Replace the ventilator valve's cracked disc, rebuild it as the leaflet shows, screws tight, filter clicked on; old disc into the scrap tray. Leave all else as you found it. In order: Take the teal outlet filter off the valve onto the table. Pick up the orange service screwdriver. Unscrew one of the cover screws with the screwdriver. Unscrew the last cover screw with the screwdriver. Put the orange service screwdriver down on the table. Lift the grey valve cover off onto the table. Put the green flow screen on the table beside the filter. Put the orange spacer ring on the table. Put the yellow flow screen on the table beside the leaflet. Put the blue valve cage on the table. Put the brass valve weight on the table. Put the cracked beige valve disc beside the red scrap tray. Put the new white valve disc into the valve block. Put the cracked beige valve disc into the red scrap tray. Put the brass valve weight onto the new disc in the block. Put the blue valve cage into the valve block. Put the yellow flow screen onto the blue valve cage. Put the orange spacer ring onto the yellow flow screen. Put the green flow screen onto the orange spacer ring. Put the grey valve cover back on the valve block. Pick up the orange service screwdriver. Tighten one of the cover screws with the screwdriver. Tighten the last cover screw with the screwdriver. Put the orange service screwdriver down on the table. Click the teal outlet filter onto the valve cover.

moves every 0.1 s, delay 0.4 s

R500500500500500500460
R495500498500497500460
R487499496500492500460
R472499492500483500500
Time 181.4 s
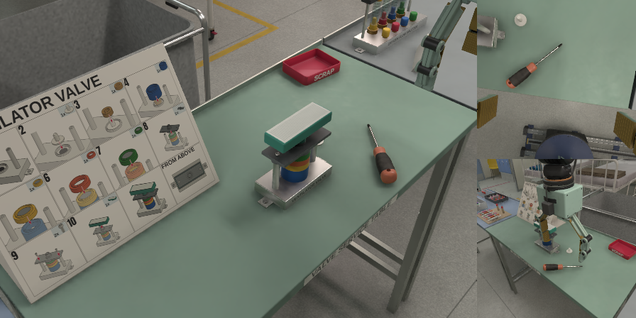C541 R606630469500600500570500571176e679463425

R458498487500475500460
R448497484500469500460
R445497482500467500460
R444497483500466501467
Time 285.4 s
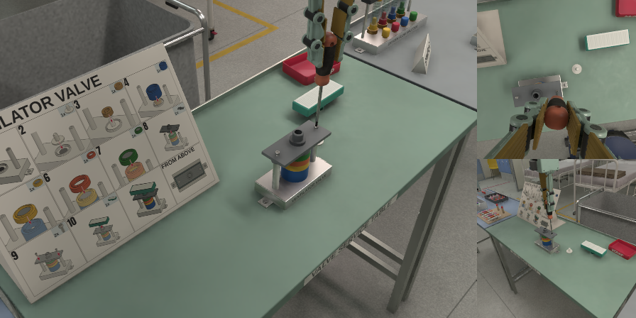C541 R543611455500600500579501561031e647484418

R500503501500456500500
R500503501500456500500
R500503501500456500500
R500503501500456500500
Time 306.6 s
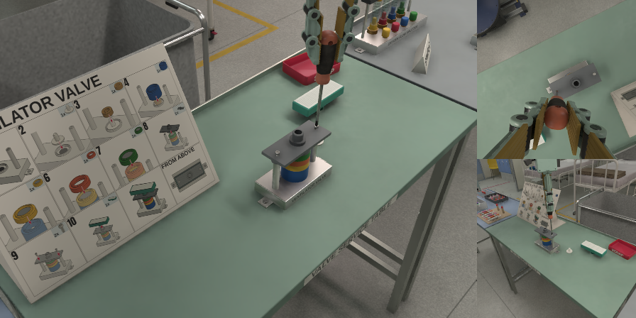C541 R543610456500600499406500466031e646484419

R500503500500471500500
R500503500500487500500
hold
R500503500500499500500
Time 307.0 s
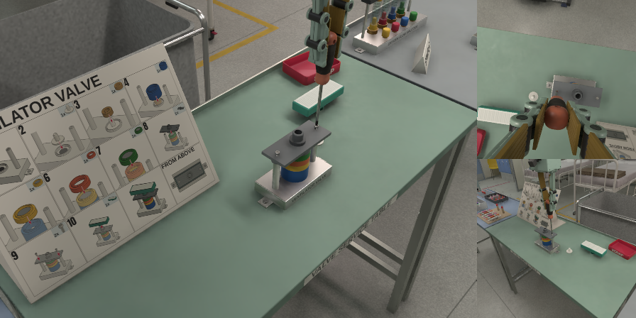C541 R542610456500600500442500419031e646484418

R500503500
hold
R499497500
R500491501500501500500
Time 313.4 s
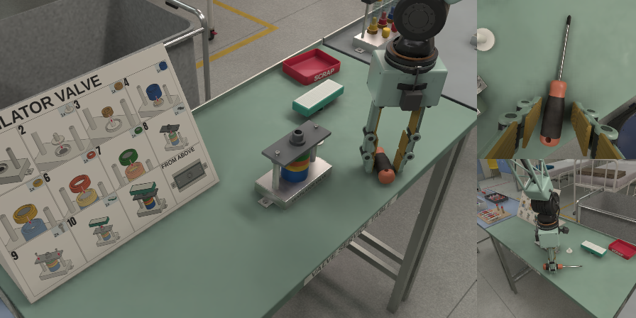C541 R581676455500600500600500502052e641494429

R497466499500501500500
R493455498500503500530
R485449497500508500500
R476451495500512499500
R468456494500515499500
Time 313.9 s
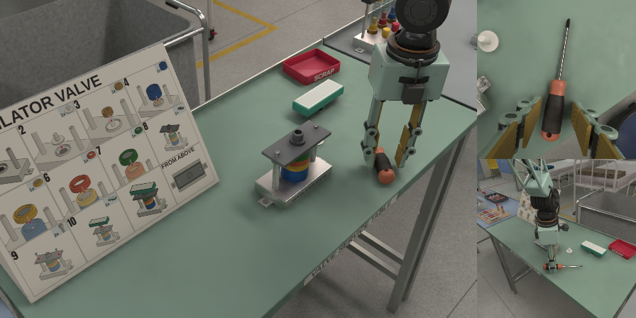C541 R580669455500600500600500501052e645489427

R464460493500517499500
R457471492499520500500
R449483490499523500500
R444492489500526500500
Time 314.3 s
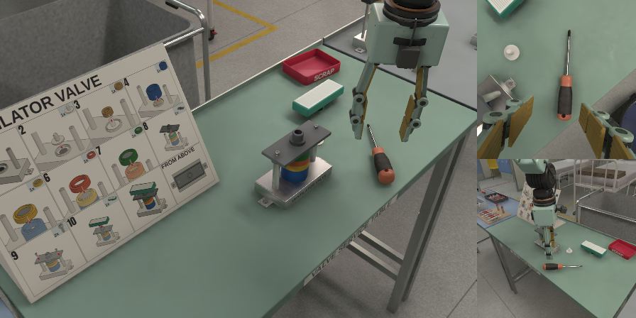C541 R572649453500600501599500486082e650482421

R444495488500526501500
R449498489500524501500
R456501492500520502500
R468501494500515502500
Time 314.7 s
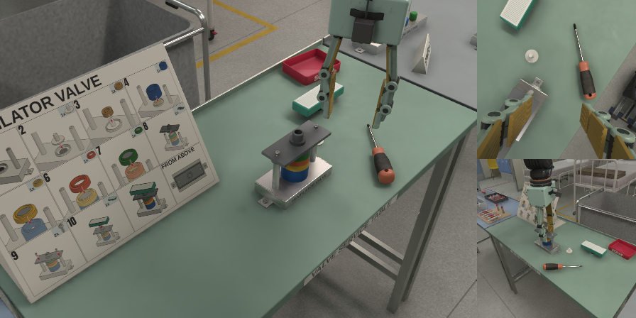C541 R552639449501600500590499456082e643487418

R480501496500509502500
R491501499500504502500
hold
R500500500
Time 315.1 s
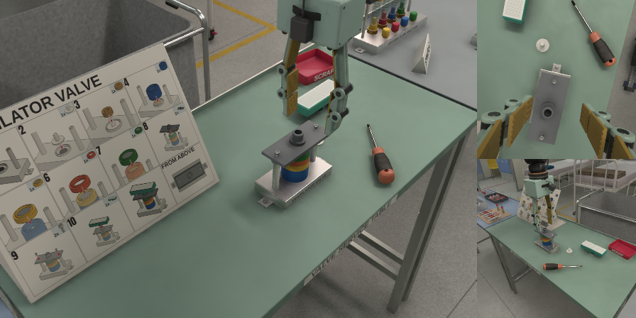C541 R535639445502600500573498432082e633498416

hold
hold
hold
R499507500
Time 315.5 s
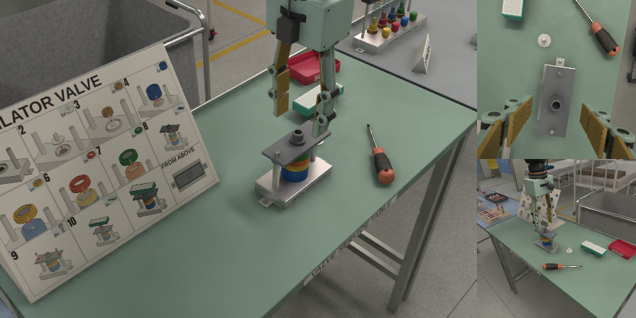C541 R532639445501600500571499429082e632499416

R499515500
R499525499
R500528499
R500524499
R500516500
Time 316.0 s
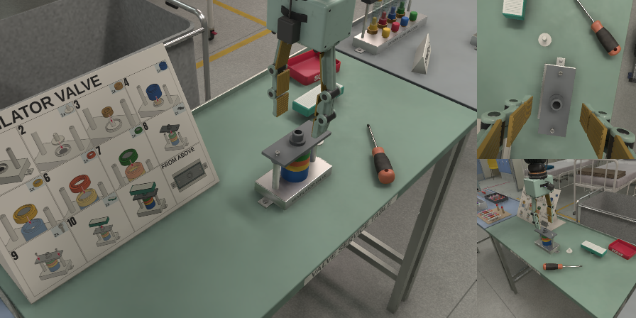C541 R532640445500600500571500429082e631500416

R500506500
hold
hold
R500499500500500500460
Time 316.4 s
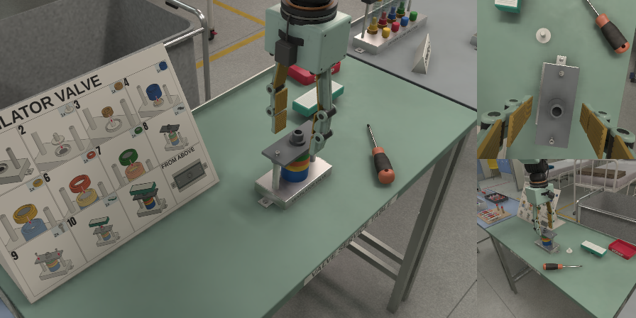C541 R532651445501600500571499429082e628504417

R500500500500500500460
R500500500500500500460
R500500500500500500460
R500500500500500500460
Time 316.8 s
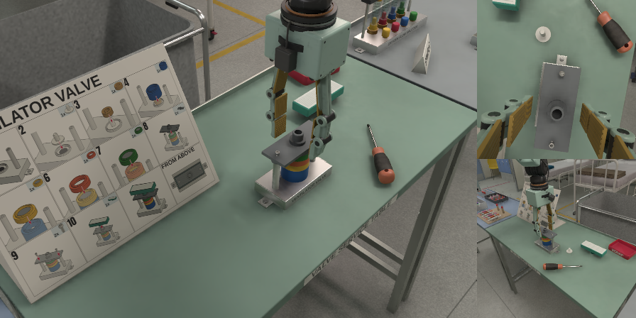C541 R532651445500600500571500429082e628504417

R500500500500501500490
R500500500500501500490
R500500500500500500490
hold
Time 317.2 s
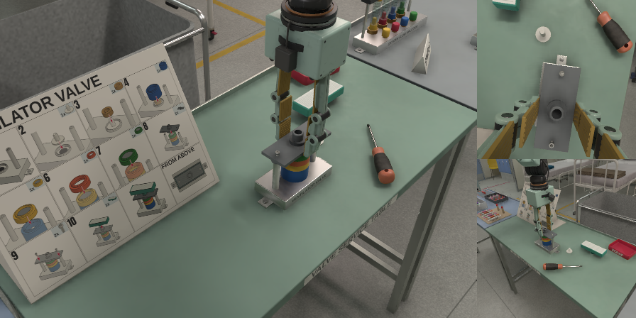C541 R532651445500600500571500429057e628504417

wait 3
R500497500
R500494500
R500492500
R500493500
R500495500
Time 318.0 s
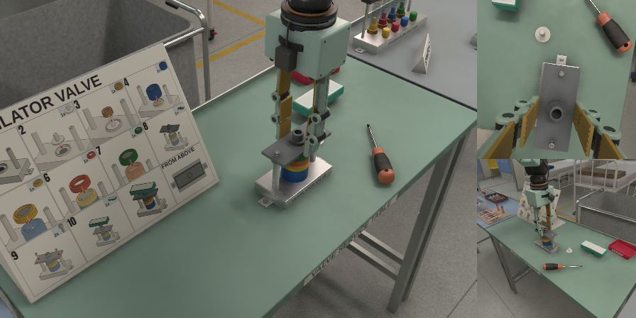C541 R532651445500600500570500429057e628504417

hold
hold
hold
R498494498
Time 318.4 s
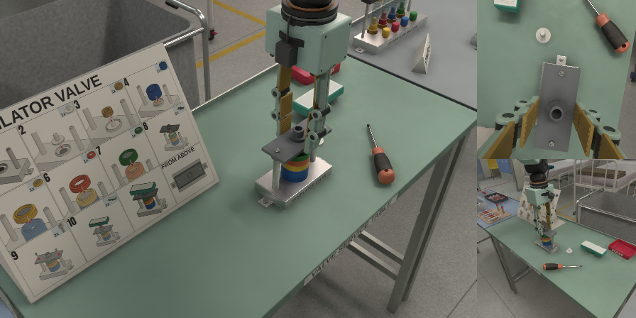C541 R532649445500600500570500429057e629503417

R494489494
R484489484
R473495474
R465499466501500500500
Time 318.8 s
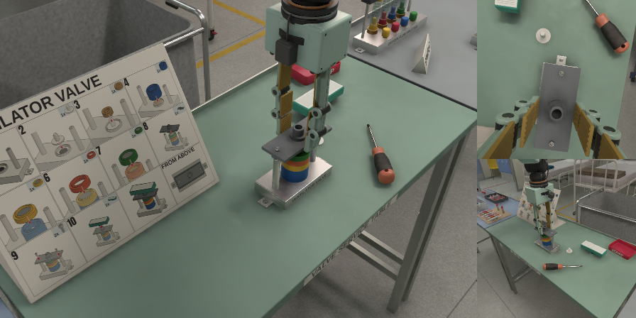C541 R532648445500600500570500429057e629502417

R462501463
R461502461
R461506462
R463515464
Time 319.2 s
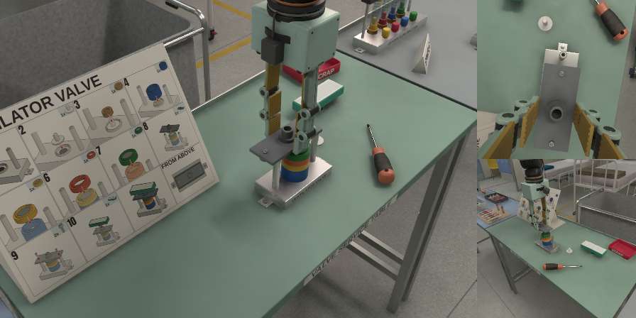C541 R522645435501600500570499429057e624507411

R466525467
R470535471
R473539474
R475541476
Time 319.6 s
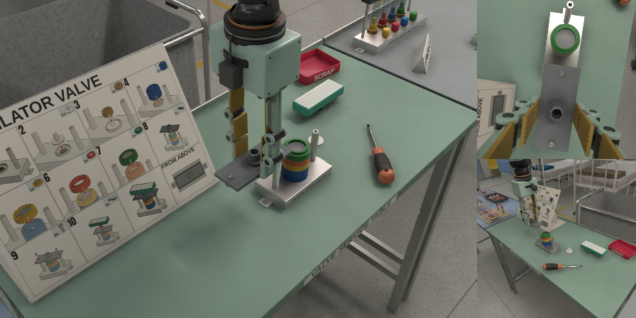C541 R507647419502600501570499429057e614519402

R477539478
R485533486
R492527493
R497518498
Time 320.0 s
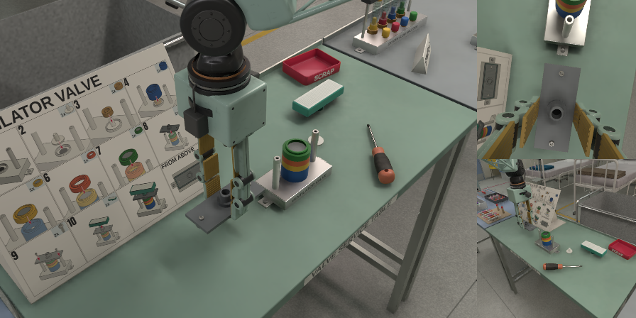C541 R495662408502600500570499429057e604537396

R500513500
hold
hold
hold
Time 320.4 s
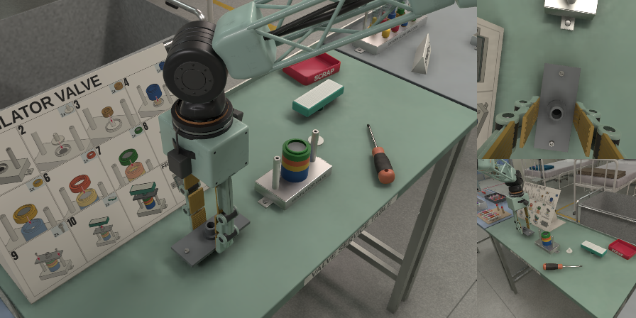C541 R491673404500600500570500429057e600546394

R500501500500500500525
hold
hold
hold
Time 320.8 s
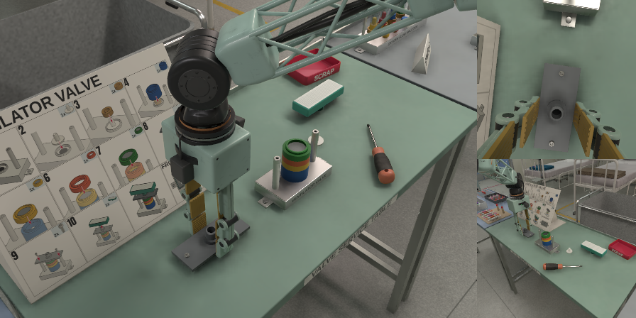C541 R491675404500600500570500429057e600546394

hold
hold
hold
hold
R499492500
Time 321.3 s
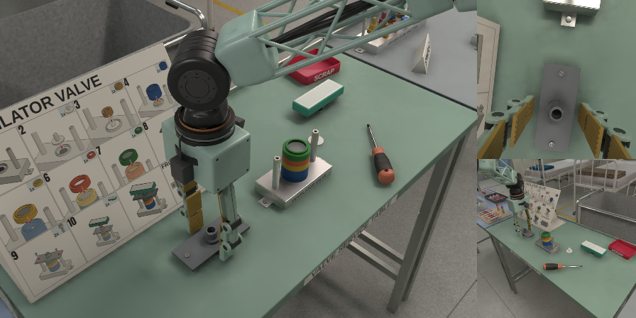C541 R491675404500600500570500429082e600546394

R500483501
R505472505
R513468512500500500492
R523469523
R532475531
R536480537
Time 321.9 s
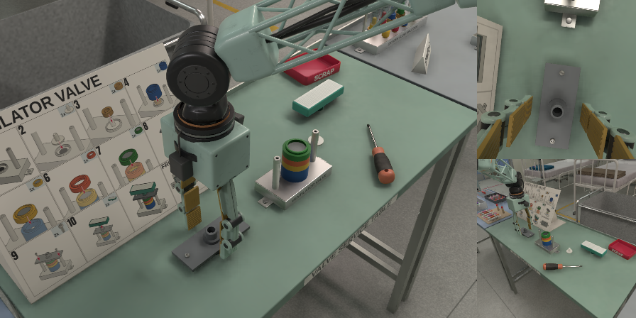C541 R491671404500600500570500429082e602542394

R538479537
R538478537
R537479536500500498500
R537482537
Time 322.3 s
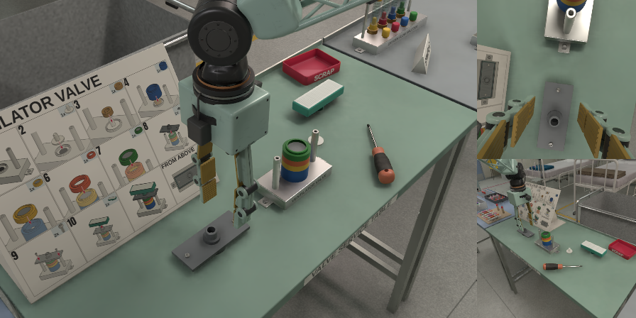C541 R501660414499600500570501429074e611525401

R537485537
R535490535
R530495530
R522498522
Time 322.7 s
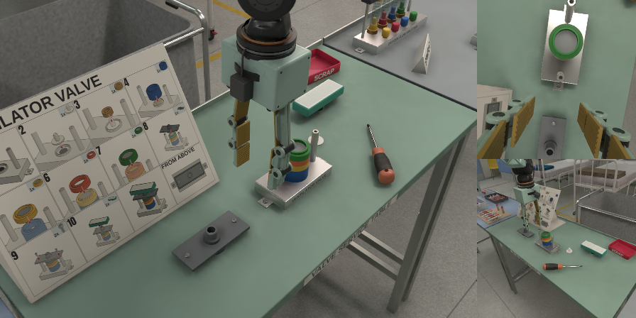C541 R516651429498600500570501429074e621510409

R513499514
R505500506
hold
hold
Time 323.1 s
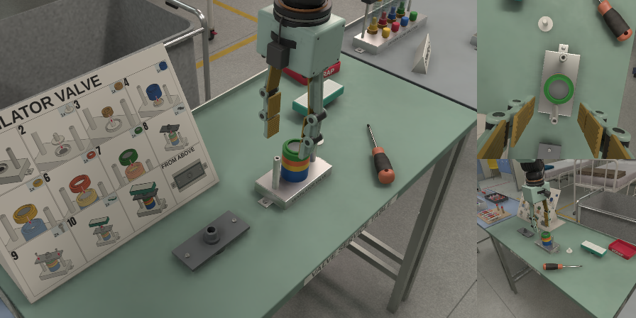C541 R530647443498600499570501429074e629502416

hold
R500504499
R500510499
R500517500
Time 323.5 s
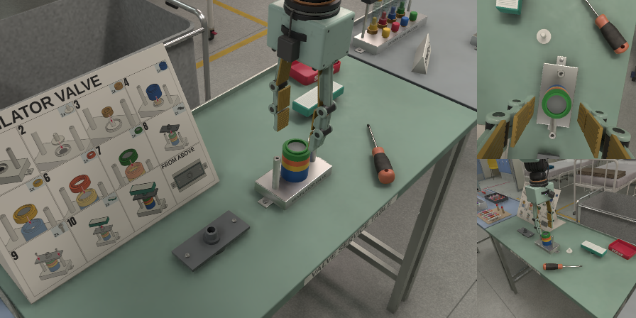C541 R532647445499600500570500429074e629502417

R500519500500500500492
R500516500
R500510499500500500486
R500504500
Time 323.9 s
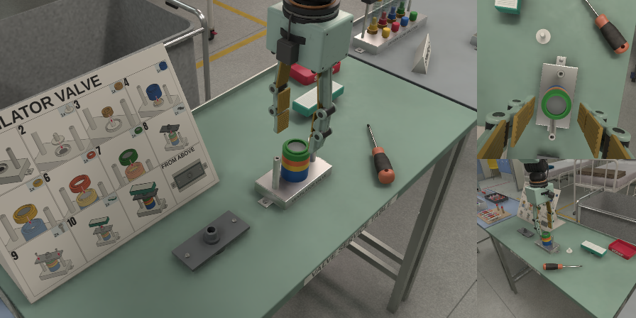C541 R532650445500600500570500429074e628503417

hold
R500499500
R500498500500500500494
R500498500
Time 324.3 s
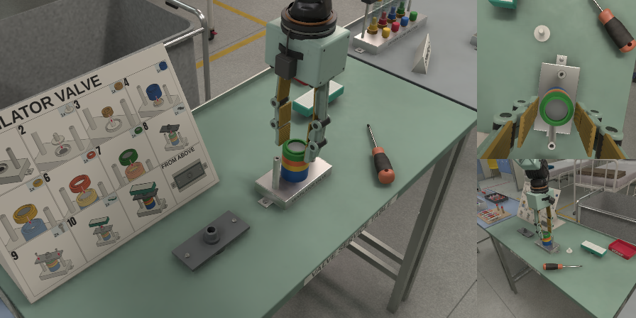C541 R532656445500600500570500429060e626506417

R500498500500500500497
R500498500
R500498500500500500492
R500497500
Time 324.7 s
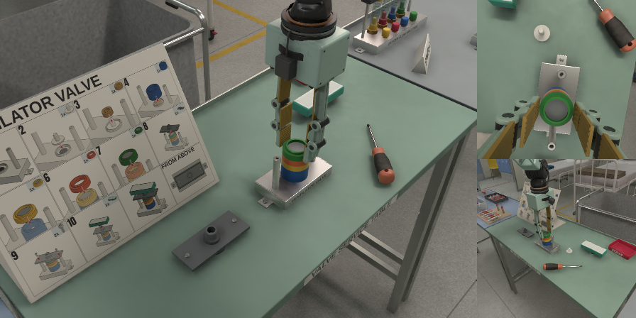C541 R532655445500600500570500429056e627505417

R500496500500500500490
R500493500
R500492500
R500494500
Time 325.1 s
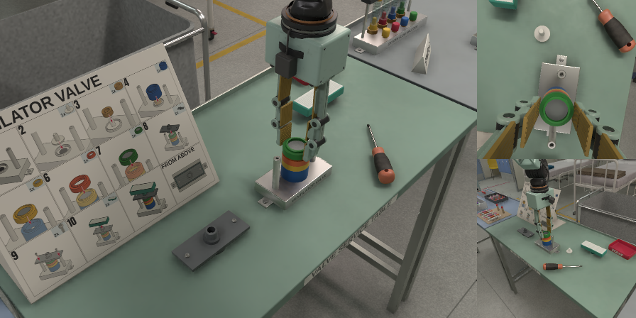C541 R532654445500600500570500429055e627505417

hold
hold
hold
R499496506
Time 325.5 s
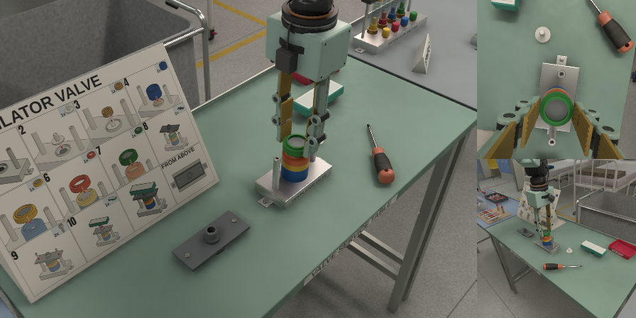C541 R532652445500600500570500429055e628504417

R497491515
R494488530
R491490543
R489500550
